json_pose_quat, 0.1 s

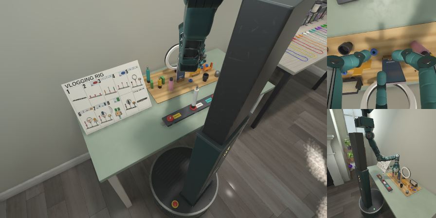R 276 -331 196, 0 -1 -100, 83 56 0, 43, tips 0 -30 153, 26 15 152, -26 15 152. Base. Camera -229 463 846, 46 -47 -76, -72 -70 0
{"arm": {"position": [0.276, -0.331, 0.196], "rotation": [0.001, 0.470, 0.883, -0.002], "gripper": 0.043, "thumb": [0.000, -0.030, 0.153], "index": [0.026, 0.015, 0.152], "middle": [-0.026, 0.015, 0.152]}, "base": [0.000, 0.000, 0.000]}

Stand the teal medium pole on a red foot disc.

{"arm": {"position": [0.280, -0.330, 0.194], "rotation": [-0.001, 0.470, 0.883, -0.004], "thumb": [0.000, -0.030, 0.152], "index": [0.025, 0.015, 0.152], "middle": [-0.026, 0.014, 0.153]}, "base": [0.000, 0.000, -0.001]}
